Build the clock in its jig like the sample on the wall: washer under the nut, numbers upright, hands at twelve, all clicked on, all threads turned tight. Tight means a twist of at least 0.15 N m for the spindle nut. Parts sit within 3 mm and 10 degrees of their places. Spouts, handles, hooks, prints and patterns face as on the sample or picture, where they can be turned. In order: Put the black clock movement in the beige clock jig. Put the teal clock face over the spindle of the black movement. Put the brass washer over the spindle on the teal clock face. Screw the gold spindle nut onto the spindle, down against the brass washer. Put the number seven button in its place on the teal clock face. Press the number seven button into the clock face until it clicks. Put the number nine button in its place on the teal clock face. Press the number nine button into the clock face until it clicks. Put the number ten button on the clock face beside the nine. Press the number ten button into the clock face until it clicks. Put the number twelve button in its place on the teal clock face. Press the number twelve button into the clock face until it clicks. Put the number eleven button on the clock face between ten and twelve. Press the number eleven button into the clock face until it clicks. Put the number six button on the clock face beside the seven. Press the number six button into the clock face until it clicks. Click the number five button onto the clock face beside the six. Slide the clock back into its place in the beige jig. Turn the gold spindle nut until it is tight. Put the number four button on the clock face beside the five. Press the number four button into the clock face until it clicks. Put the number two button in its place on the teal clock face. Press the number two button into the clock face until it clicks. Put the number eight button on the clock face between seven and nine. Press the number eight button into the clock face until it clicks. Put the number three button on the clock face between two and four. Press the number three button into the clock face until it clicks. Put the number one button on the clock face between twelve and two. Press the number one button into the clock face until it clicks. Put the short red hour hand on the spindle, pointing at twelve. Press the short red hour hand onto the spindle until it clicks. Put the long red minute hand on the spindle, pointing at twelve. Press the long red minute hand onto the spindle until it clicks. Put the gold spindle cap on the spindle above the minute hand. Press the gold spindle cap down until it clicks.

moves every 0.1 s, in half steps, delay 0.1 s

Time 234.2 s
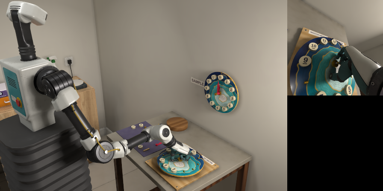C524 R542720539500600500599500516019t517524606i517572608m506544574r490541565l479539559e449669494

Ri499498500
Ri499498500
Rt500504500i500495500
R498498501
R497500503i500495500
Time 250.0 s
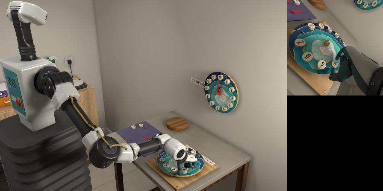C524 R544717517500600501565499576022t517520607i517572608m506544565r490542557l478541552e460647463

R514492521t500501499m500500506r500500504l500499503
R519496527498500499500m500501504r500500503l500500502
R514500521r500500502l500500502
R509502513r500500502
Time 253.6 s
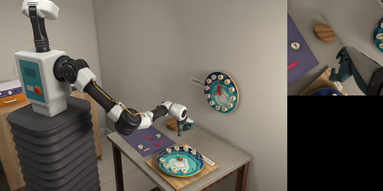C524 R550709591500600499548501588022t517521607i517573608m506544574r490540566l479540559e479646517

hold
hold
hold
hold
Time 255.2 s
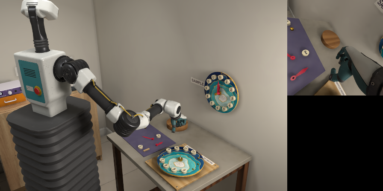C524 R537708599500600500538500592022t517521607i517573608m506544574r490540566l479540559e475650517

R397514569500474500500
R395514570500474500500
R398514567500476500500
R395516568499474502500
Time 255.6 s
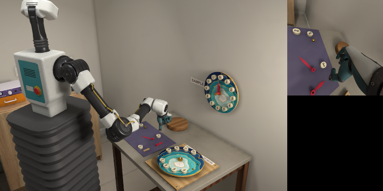C524 R517711612501600500522500598022t517521607i517573608m506544574r490540566l479540559e464663525

R395516568499474502500
R395514568500474500500
R396514567500476500500
R398514567500476500500
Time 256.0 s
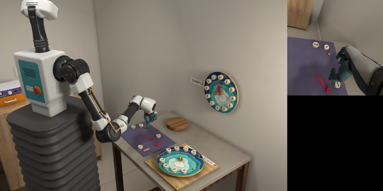C524 R497715626500600500505500600022t517521607i517573608m506544574r490540566l479540559e448673540

R404516563500476500500
R417514554500480500500
R438518540499486502500
R461516526500490500500
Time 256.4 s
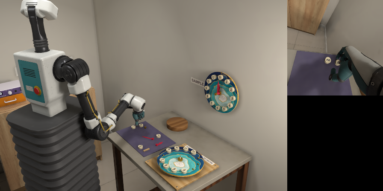C524 R480719637500600500491500600022t517521607i517573608m506544574r490540566l479540559e434677553

R482510511
R493504504
hold
hold
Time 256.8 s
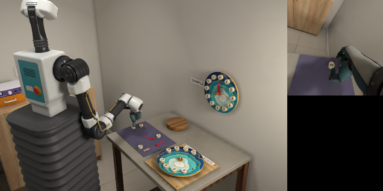C524 R478720638500600500488500599022t517521607i517573608m506544574r490540566l479540559e432677555

hold
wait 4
R498512499
R498528499501500502500
R496538499
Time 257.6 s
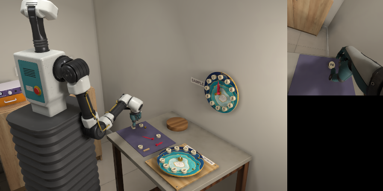C524 R478723638500600500488500599022t517521607i517573608m506544574r490540566l479540559e432677554

R498534499
R498522499
hold
hold
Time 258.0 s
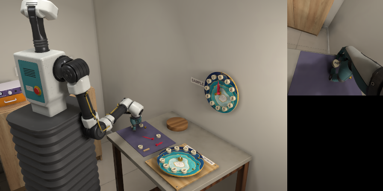C524 R478728638499600500488499599022t517521607i517573608m506544574r490540566l479540559e432677554

hold
Rt500505500i500495500
hold
hold
Ri500495500
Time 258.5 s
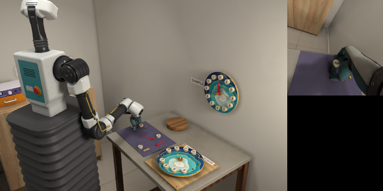C524 R478728638499600500488499599016t517525607i517568608m506544574r490540566l479540559e432677554

Rt500501500i500495500
Rt500497500i501495500
Rt500498500i500499500
Rt501504498i501496498m500500499r500500499
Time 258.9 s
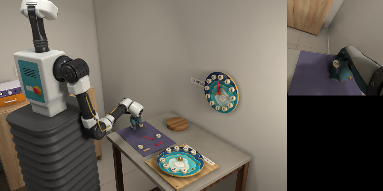C524 R478728638499600500488499599015t517524607i518564608m506544574r490540566l479540559e432677554

Rt501510497i501493496m500500497r500500497l500500497
Rt501513495i502489494
R500488500i502489495m500500497r500500497
R502472499500504500500i502488495m500500497r500500497l501501498
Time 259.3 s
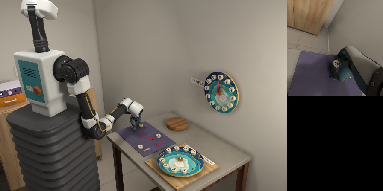C524 R478728638499600500488500599012t517527606i518564607m506544571r490540563l478540556e432677554

R514462481500518500500t500508498i501491497m500500497l501501498
R535462452498538499500t500504498i501494497m500500497r500500497l501501498
R556470427498558499500m500500497r500500497l500500498
R569476412500572500500t500505498i501493497m500500497l500500498
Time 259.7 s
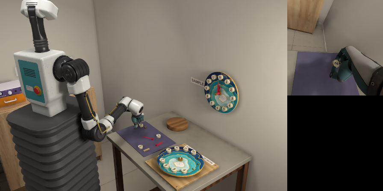C524 R484721630499600500512500599012t518527607i517565608m506544567r490540560l479541554e433677545

R576480402500580500500t500506497i502492496m500500497r500501497l500500498
R576482402500580500500t500507497i502490496m500500497l500501498
R576482402498582499500t500508496i502489495m500501498
R578482402498582499500t500509496i502488495m500501498r500501499
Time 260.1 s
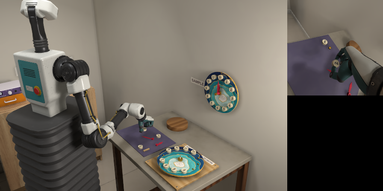C524 R500718610499600501562500578012t518528607i518565608m506544564r490541557l478541551e438674526

R577482404498582499500t500511495i502487494
R578482401498582499500r500502499
R578484402498582499500
R578484402498582499500
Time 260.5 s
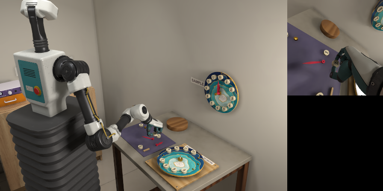C524 R515715590499600501594501533012t517528607i518565608m506545563r490542556l478542551e447666514

R578482402498582499500
R579482399496584501500
R579482399496584501500
R578482401498584501500
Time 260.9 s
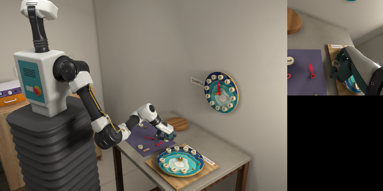C524 R531711570499600501597501478012t517528607i518565608m506545563r490543556l478542551e460657509

R578482402498582499500
R580484401498584499500
R578488402498582501500
R576492402498582501500
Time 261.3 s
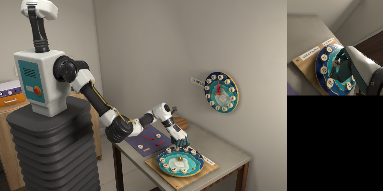C524 R547709550500600501570501429012t517528607i518565608m506545563r490543556l478542551e472649510

R573494405498578501500
R566498415498570499500
R552506432498556499500
R530518457498538499500
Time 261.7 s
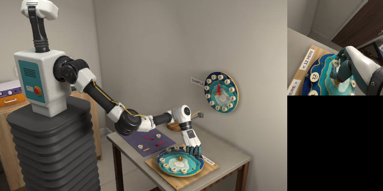C524 R561709533500600501529501404012t517528607i518565608m506545563r490543556l478542551e480648522

R513520479498520499500
R502510492498508499500
Rt500509496i502488494
Rt500505497i501492496
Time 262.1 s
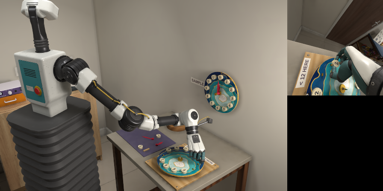C524 R563712530500600500519500402012t517528607i518565608m506545563r490543556l478542551e481649529

R496498501t500504498i501493497
hold
hold
hold
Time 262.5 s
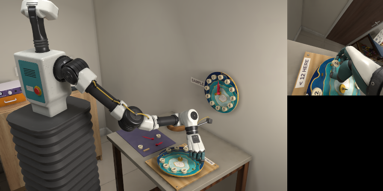C524 R563712530500600500520500402012t517527607i517565608m506545563r490543556l478542551e481649529

hold
hold
R496494501
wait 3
R498506499
R501518498
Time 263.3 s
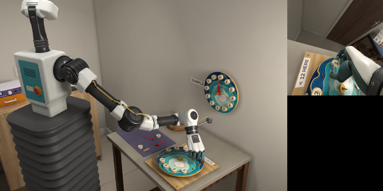C524 R563712530500600500520500402012t517527607i517565608m506545563r490543556l478542551e481649529

R498526499
R498524501
R498518501
R498510501
